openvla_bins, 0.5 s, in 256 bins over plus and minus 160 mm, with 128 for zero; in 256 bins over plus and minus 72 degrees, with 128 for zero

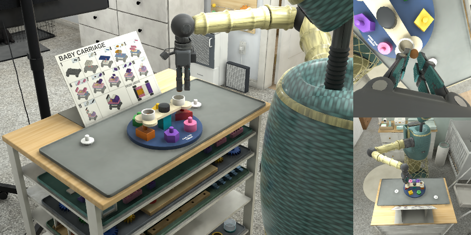R 26 -128 1740, 1 88 48, 4 -48 87, 20. Base. Camera 871, -2 -88 -47

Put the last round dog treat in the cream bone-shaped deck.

126 149 124 128 128 128 40 128 128 128
